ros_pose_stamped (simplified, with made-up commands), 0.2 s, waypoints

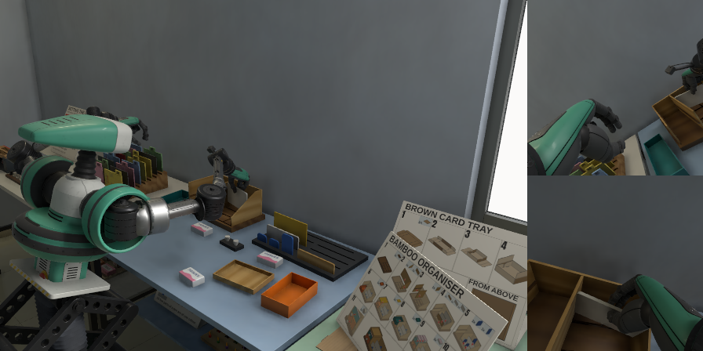R 753 -14 887, 14 24 -96, 95 -30 6, 1, tips 15 39 124, 24 55 125, 6 55 125, -10 42 56, -22 41 51. L 496 269 1097, 49 0 -87, -87 0 -49, 19, tips 15 -30 125, 23 -63 126, 7 -64 125, -10 -41 65, -22 -39 60. Base. Camera -561 -1324 1605, 71 62 -33, 67 -75 1
right_pose: {position: {x: 0.7528, y: -0.0143, z: 0.8871}, orientation: {x: -0.796, y: -0.589, z: -0.130, w: 0.056}}
right_gripper: {position: 0.0014}
right_thumb: {thumb_x: 0.0147, thumb_y: 0.0386, thumb_z: 0.1241}
right_index: {index_x: 0.0243, index_y: 0.0547, index_z: 0.1252}
right_middle: {middle_x: 0.0058, middle_y: 0.0553, middle_z: 0.1250}
right_ring: {ring_x: -0.0098, ring_y: 0.0425, ring_z: 0.0561}
right_little: {little_x: -0.0219, little_y: 0.0412, little_z: 0.0512}
left_pose: {position: {x: 0.4959, y: 0.2693, z: 1.0974}, orientation: {x: -0.684, y: 0.684, z: -0.177, w: 0.180}}
left_gripper: {position: 0.0187}
left_thumb: {thumb_x: 0.0150, thumb_y: -0.0298, thumb_z: 0.1247}
left_index: {index_x: 0.0233, index_y: -0.0633, index_z: 0.1255}
left_middle: {middle_x: 0.0065, middle_y: -0.0638, middle_z: 0.1254}
left_ring: {ring_x: -0.0096, ring_y: -0.0407, ring_z: 0.0655}
left_little: {little_x: -0.0217, little_y: -0.0389, little_z: 0.0597}
base: {forward: 0.0000, left: 0.0000, turn_left: 0.000}

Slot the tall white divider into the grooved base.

right_pose: {position: {x: 0.7527, y: -0.0141, z: 0.8825}, orientation: {x: -0.761, y: -0.634, z: -0.123, w: 0.060}}
right_gripper: {position: 0.0000}
right_thumb: {thumb_x: 0.0168, thumb_y: 0.0516, thumb_z: 0.1194}
right_index: {index_x: 0.0227, index_y: 0.0481, index_z: 0.1228}
right_middle: {middle_x: 0.0055, middle_y: 0.0496, middle_z: 0.1223}
right_ring: {ring_x: -0.0100, ring_y: 0.0418, ring_z: 0.0561}
right_little: {little_x: -0.0211, little_y: 0.0403, little_z: 0.0520}
left_pose: {position: {x: 0.4958, y: 0.2693, z: 1.0973}, orientation: {x: -0.684, y: 0.684, z: -0.177, w: 0.180}}
left_gripper: {position: 0.0189}
left_thumb: {thumb_x: 0.0152, thumb_y: -0.0299, thumb_z: 0.1247}
left_index: {index_x: 0.0233, index_y: -0.0637, index_z: 0.1249}
left_middle: {middle_x: 0.0065, middle_y: -0.0642, middle_z: 0.1254}
left_ring: {ring_x: -0.0096, ring_y: -0.0408, ring_z: 0.0655}
left_little: {little_x: -0.0216, little_y: -0.0388, little_z: 0.0597}
base: {forward: 0.0000, left: 0.0001, turn_left: 0.000}
